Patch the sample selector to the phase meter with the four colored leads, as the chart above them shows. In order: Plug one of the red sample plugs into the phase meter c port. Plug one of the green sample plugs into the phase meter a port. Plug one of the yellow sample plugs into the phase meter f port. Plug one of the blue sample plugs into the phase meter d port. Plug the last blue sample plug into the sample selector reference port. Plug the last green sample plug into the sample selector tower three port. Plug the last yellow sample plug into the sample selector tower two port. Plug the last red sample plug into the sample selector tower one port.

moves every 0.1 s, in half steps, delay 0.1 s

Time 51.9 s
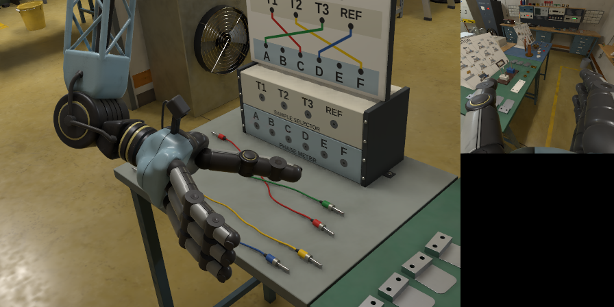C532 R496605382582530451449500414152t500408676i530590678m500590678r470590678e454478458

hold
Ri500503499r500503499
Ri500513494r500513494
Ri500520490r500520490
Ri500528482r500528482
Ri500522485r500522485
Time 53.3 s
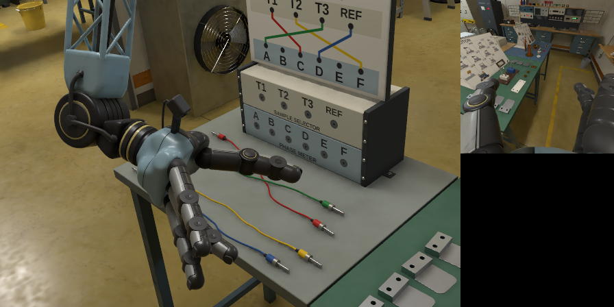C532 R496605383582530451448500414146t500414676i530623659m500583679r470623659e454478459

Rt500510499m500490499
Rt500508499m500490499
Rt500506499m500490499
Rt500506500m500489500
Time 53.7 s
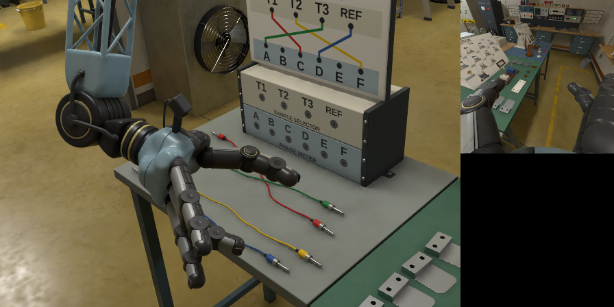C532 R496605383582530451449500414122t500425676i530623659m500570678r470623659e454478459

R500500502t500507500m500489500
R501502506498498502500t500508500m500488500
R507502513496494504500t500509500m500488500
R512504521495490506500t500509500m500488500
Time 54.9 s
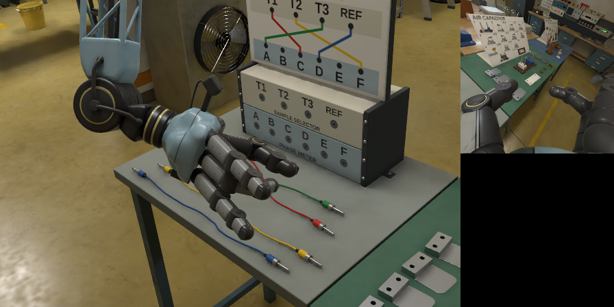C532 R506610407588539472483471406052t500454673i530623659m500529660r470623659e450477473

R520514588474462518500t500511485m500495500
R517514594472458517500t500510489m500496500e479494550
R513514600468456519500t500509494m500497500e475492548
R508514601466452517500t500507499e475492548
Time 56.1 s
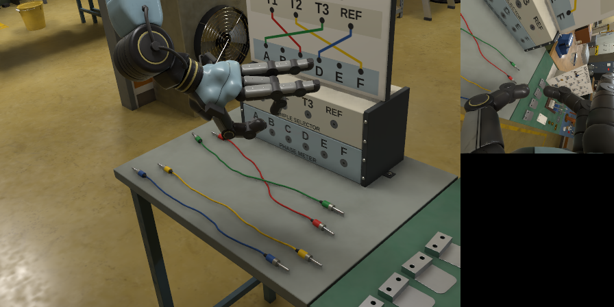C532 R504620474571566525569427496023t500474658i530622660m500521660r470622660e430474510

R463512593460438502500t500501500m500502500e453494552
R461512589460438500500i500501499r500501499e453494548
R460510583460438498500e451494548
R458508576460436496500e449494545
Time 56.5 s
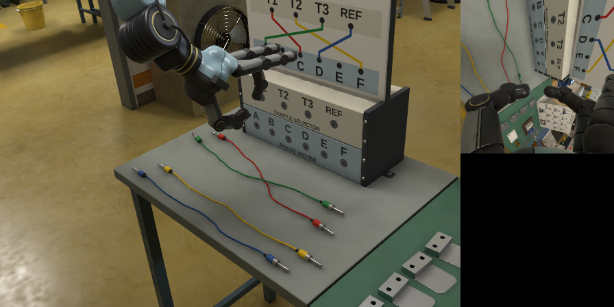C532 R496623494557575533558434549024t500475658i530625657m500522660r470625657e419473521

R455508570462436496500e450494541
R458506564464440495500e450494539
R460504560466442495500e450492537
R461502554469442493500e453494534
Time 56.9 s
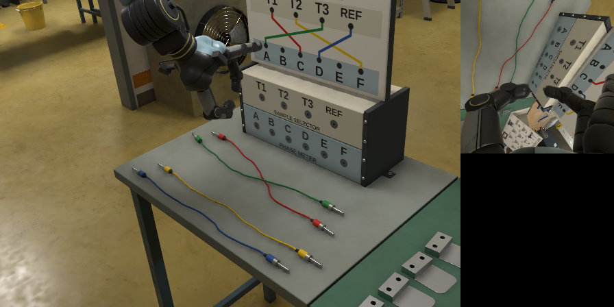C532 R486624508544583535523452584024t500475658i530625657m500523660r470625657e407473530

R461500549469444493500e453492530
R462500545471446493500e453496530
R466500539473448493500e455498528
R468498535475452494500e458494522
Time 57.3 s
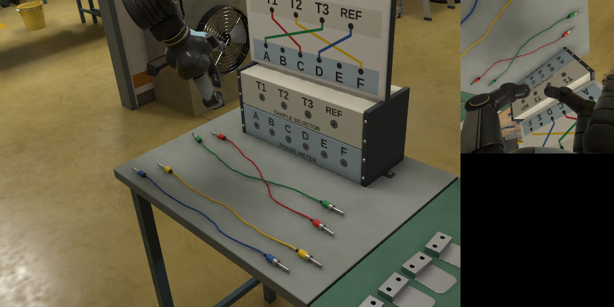C532 R478625518534588533483472594024t500475658i530625657m500523660r470625657e397472537

R473498532478456494500e462494518
R475496528480460494500e464498519
R478496524480462494500e466496517
R480496522484466494500e471496513
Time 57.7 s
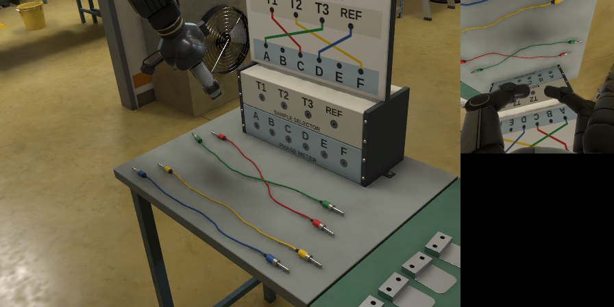C532 R472624524529592528452488587024t500475658i530625657m500523660r470625657e389471541

R484498517486472495500e473496511
R487498513488476495500e477498510
R489496511490480497500
R491496509492486497500
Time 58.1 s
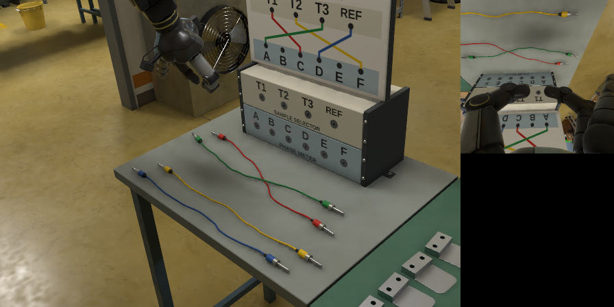C532 R469623527527593525436498577024t500475658i530625657m500523660r470625657e384470543

R495498506494490497500
R498500502
R498500502500498500500
hold
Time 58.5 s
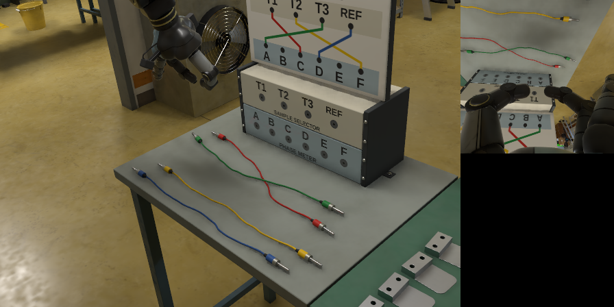C532 R468623528527593524432500573024t500475658i530625657m500523660r470625657e382471544

hold
hold
R505506511500496500500t500497500m500504500
R510516523502488500500t500493500m500507500
R513534535504478500500t500493500m500507500
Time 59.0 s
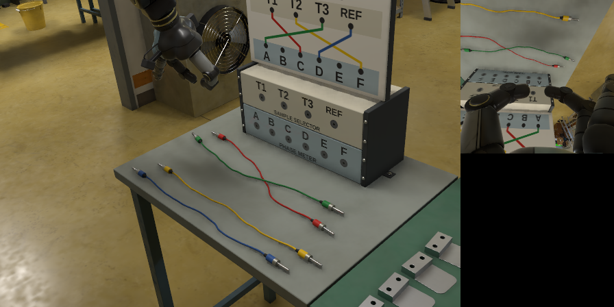C532 R469625530525593526429500571029t500473658i530625657m500526660r470625657e383472544

R514554542506468499500
R517572548508460499500
R519584554508456499500
R521590554510454499500e546602498
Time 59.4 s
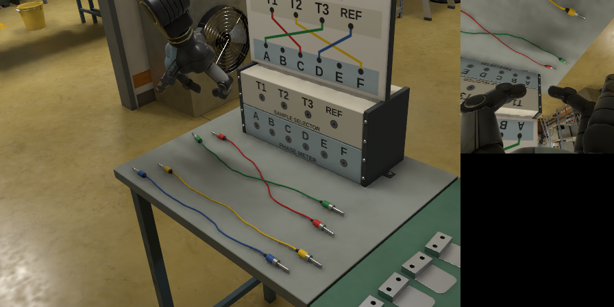C532 R472639541517592536412497548039t500468658i530625657m500530660r470625657e391488546

R519594554510454501500e545608494
R517596552510454501500
R517596550510456501500
R514590542508462503500
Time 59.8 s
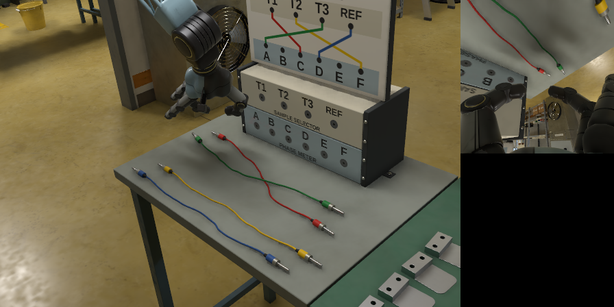C532 R476660553502590544401494516039t500468658i530625657m500530660r470625657e401511543

R509580535508470503500
R506564525506478501500
R502548516504488500500
R503528508502496500500
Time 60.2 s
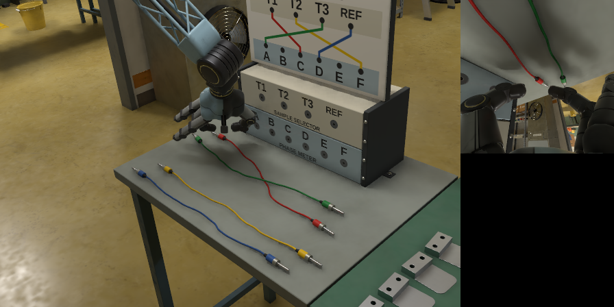C532 R477674559492588547400492498039t500468658i530625657m500530660r470625657e407527538

R502512504
R500504500
hold
hold
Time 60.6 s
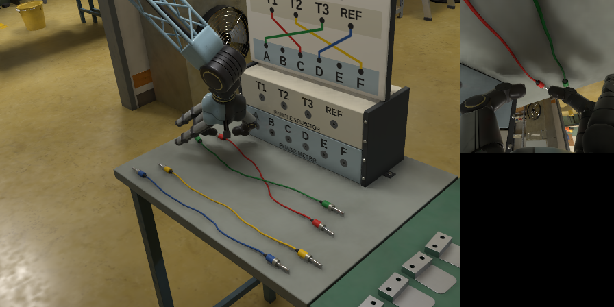C532 R478676559492588547400492498039t500468658i530625657m500530660r470625657e407528538

hold
R500502500
R500506500
R500510502
R500510502
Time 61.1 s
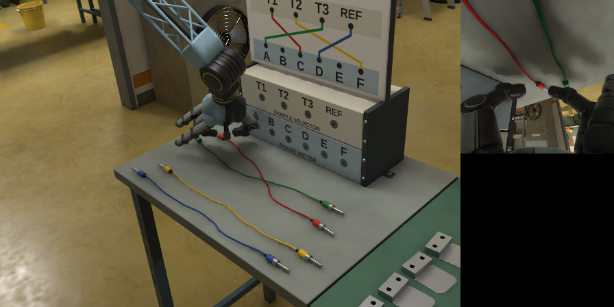C532 R478677559492588547400492498039t500468658i530625657m500530660r470625657e408529537

R502508502
R502508502
R500510500
R500512500502502498500
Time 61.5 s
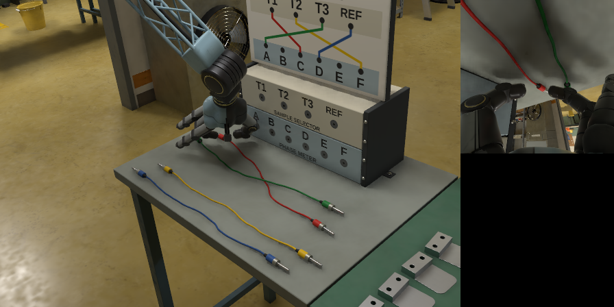C532 R478679560492588547400492498039t500468658i530625657m500530660r470625657e408531537

R502510500
R502510500
R502510500
R500510502
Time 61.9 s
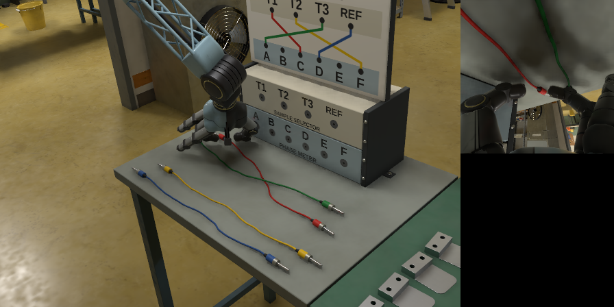C532 R478682560493587548400492499039t500468658i530625657m500530660r470625657e408533536

R500506504
R501504506
R501504506
R499506508
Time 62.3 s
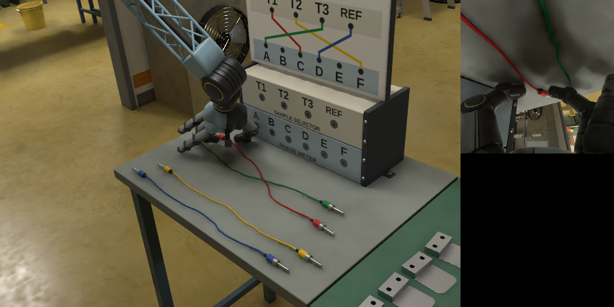C532 R478683561493587548400493499039t500468658i530625657m500530660r470625657e408534536

R499504508
R499504508
R499504508
R499504508
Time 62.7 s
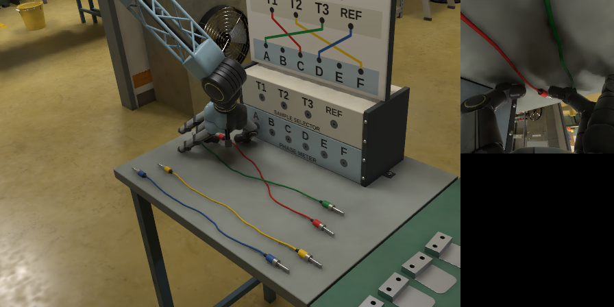C532 R478684563493587548400493499039t500468658i530625657m500530660r470625657e408535536

R499504508
R499504508
R497506510
R497508510t500499501
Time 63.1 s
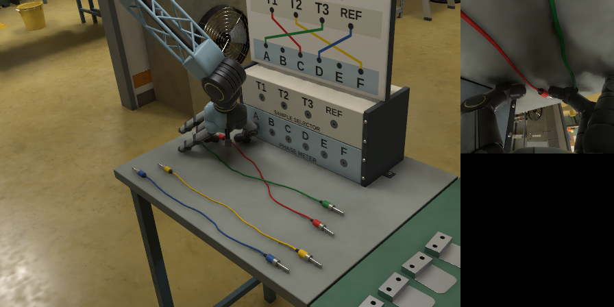C532 R478685565493587548400493499038t500468657i530625657m500530660r470625657e408536536

R500500498
hold
hold
hold
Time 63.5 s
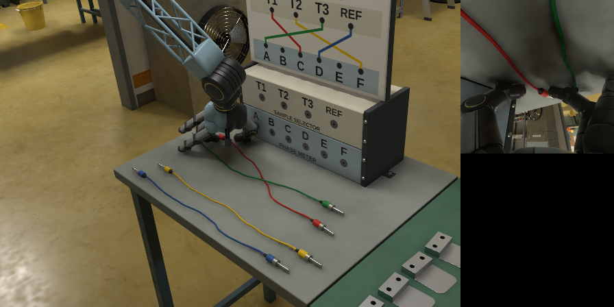C532 R478685564493587548400493499039t500468657i530625657m500530660r470625657e408536536

Rt500499501
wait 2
R500504500
R500506500
Rt500499502
R500506500
hold
Rt500498502
Rt500502501m500497500
Rt500504501m500495500
hold
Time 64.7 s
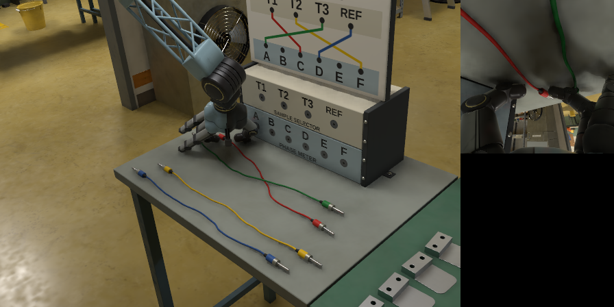C532 R478685565494587548400493499037t500469658i530625657m500529660r470625657e408536536

Rt500504500m500495500
Rm500495500
Rt500503500m500495500
Rm500495500
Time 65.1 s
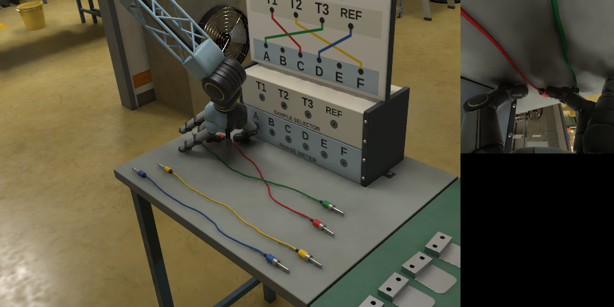C532 R478685565493587548400493499027t500472657i530625657m500523660r470625657e408536536

Rt500503501m500495500
Rt500503501m500495500
Rt500504501m500495500
Rt500504501m500495500
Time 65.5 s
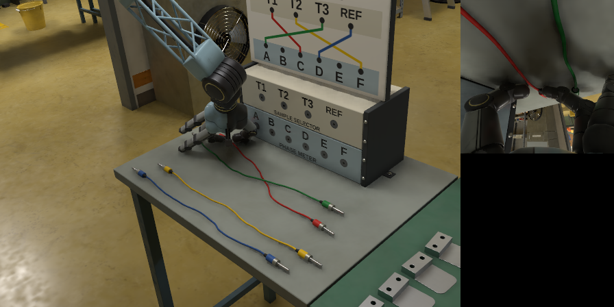C532 R478685564493587548400493499019t500475657i530625657m500517660r470625657e408536536

Rt500504500m500495500
Rt500504500m500495500
Rt500504500m500495500
Rt500504501m500495500
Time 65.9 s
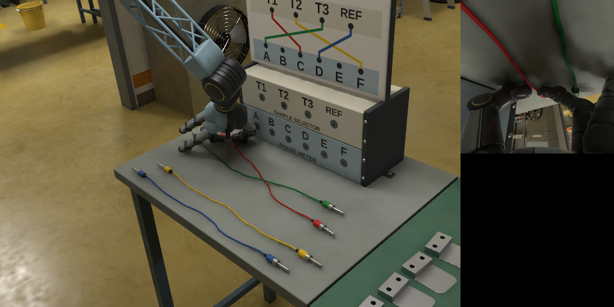C532 R478685565493587548400493499009t500479657i530625657m500512660r470625657e408536536

Rt500504501m500495500
Rt500504501m500495500
Rt500504501m500495500
Rt500504501m500496500
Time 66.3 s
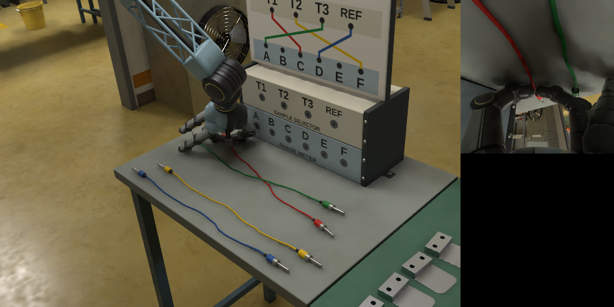C532 R478685564493587548400493499000t500484657i530625657m500506661r470625657e408536536

Rt500505500
Rt500505500
Rt500501499m500496497
Rt500503498i500497503m500493496r500497503
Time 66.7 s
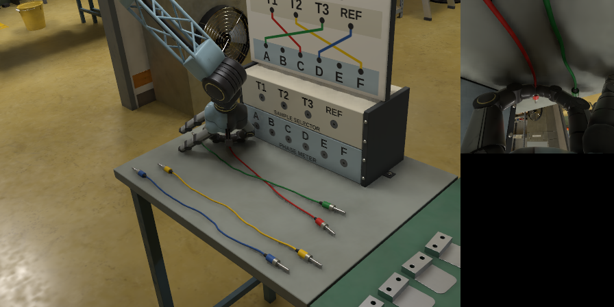C532 R478685564493587548400493499000t500486658i530625657m500506662r470625657e408536536

Rt500505497i500493506m500490494r500493506
Rm500490494r500493506
Ri500492507r500492506
Rr500492506
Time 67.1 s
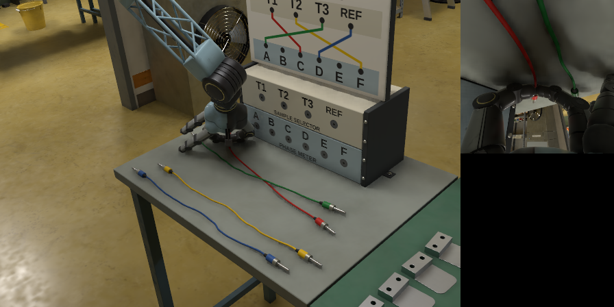C532 R478685564493587548400492499000t500485658i530623659m500505661r470618662e408536536

Rr500492506
Ri500490508r500492505
Ri500490508r500492505
Ri500490508r500493504
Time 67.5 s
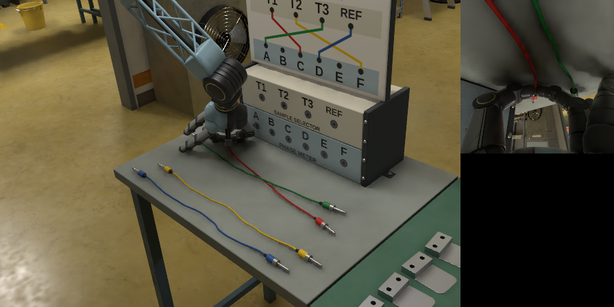C532 R478685564492587548400492499000t500485658i530621660m500505661r470609669e408536535

Rr500492504
Ri500490508r500493504
Ri500489508r500494503
Rr500495502
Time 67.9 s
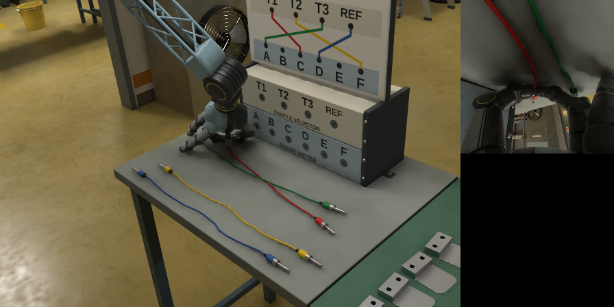C532 R478685564491587548400491499000t500485658i530620661m500505661r470600674e408536535

hold
Ri500492506r500497501
R502506500
R500504498
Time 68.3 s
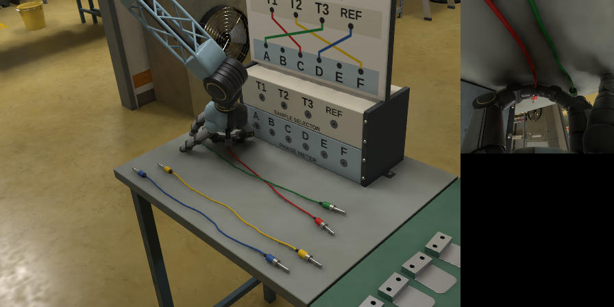C532 R478685564491587548400491499000t500485658i530620661m500505661r470596676e408536535

R495500493
R487494489
R476486480i500492506
R463480470500496496500i500492505
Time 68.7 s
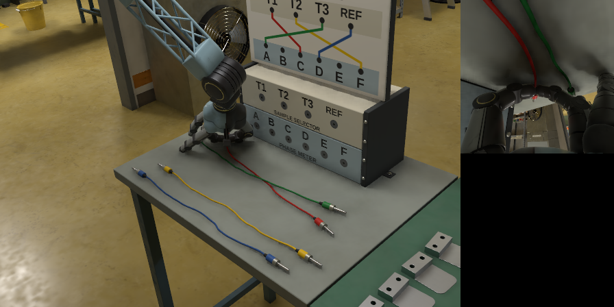C532 R476683563492587548400491499000t500485658i530615665m500505661r470595676e407533537

R451474467500492496500i500492505
R441474464500488498500i500492505
R433482463500484500500i500492505
R431494465500482502500i500493504
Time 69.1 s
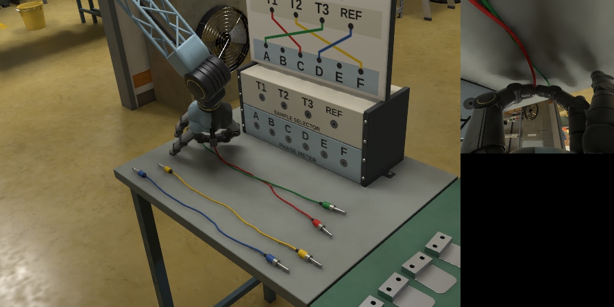C532 R465678555491587548400493493000t500485658i530605671m500505661r470595676e402525541

R437506470500482502500e477504514
R448518477498484502500
R465530485498490502500t500505498i500497501m500491495
R483530492500494502500t500504498m500492495
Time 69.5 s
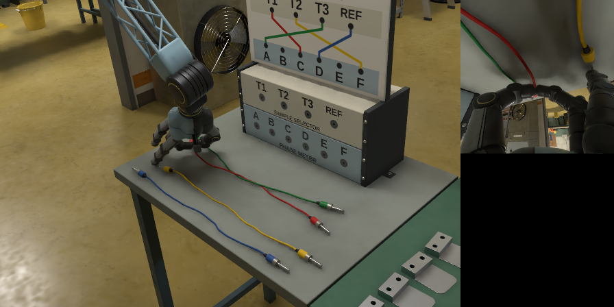C532 R452680549485588545402493481000t500485658i530600674m500505661r470595676e398527544

R493524493i500497501m500493496r500501500
R495524493i500496502m500492495
Rm500491495
Rt500505497i500494503m500490494r500499500
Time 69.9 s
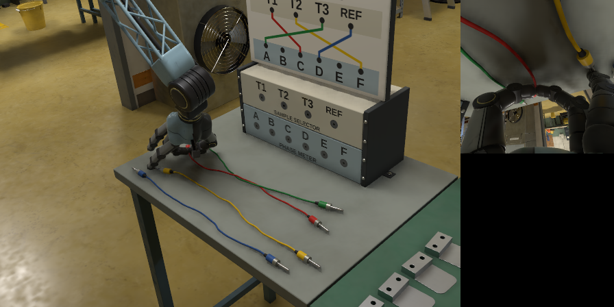C532 R451683549480588544403487481000t500485658i530601673m500505661r470596676e400529542

R494514497
hold
hold
hold
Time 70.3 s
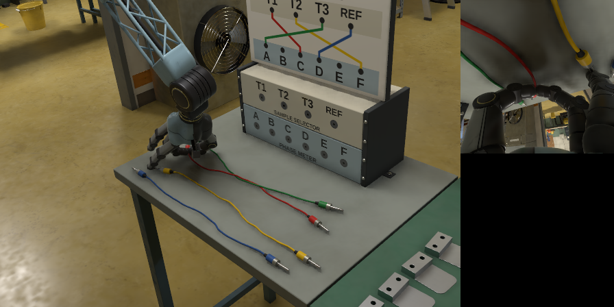C532 R451683549479588544403486481000t500485658i530600674m500505661r470595676e400529542

hold
Rt500502498i500502499m500496496r500506497
Rt500496499i500506497m500507498r500519489
Rt500491500i500513492m500516499r500522487
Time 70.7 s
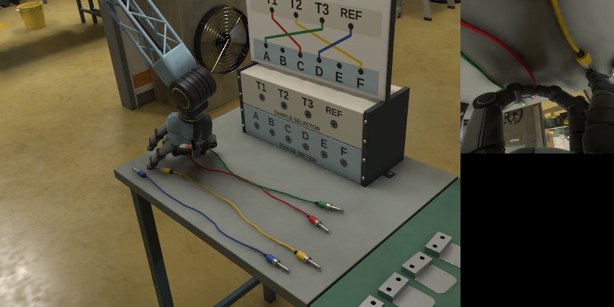C532 R451683549479588544403487481000t500485658i530601673m500506661r470598675e400529542

Rt500490501i500522485m500517500r500521486
Ri500520485r500515489
Rt500496500i500515489m500505500
Ri500507494
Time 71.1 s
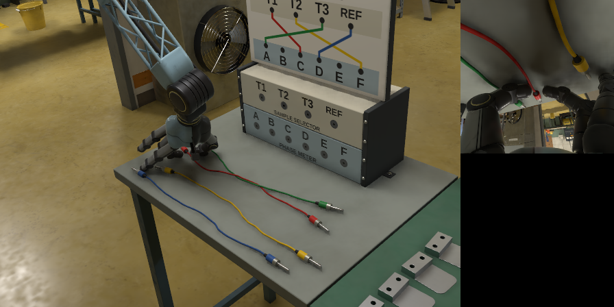C532 R450684549482588545403490480022t500477658i530622659m500522660r470623659e399530543

Rt500498501i500502499
Rt500499500i500499501
hold
hold
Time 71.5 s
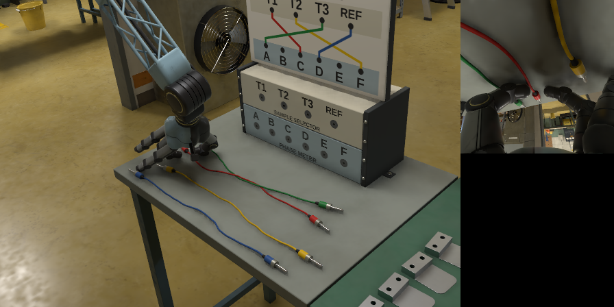C532 R450684549483588545402492480024t500475658i530625657m500522660r470625657e398530543

Ri500503498
R500498500i500502498
R502494500i500503497
R500490500i500501499
